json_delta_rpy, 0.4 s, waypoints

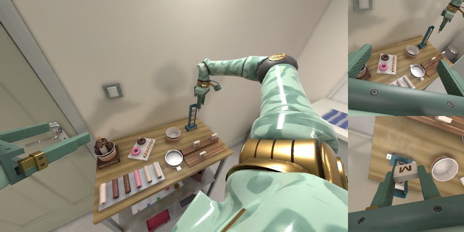R 406 -607 254, -1 -1 -100, -17 99 -1, 38. L 396 -23 440, 43 -84 -34, -89 -46 3, 110. Base. Camera 103 -63 615, 56 -58 -59, -72 -69 0

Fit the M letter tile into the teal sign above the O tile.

{"right": {"position": {"x": 60.0, "y": -24.1, "z": 14.2}, "rotation": {"roll": -0.3, "pitch": -0.5, "yaw": -29.7}, "grip": 0.26}, "left": {"position": {"x": 0.0, "y": 0.2, "z": -0.1}, "rotation": {"roll": 0.0, "pitch": 0.0, "yaw": -0.1}}, "base": {"forward": 0.1, "left": 0.0, "turn_left": 0.0}}
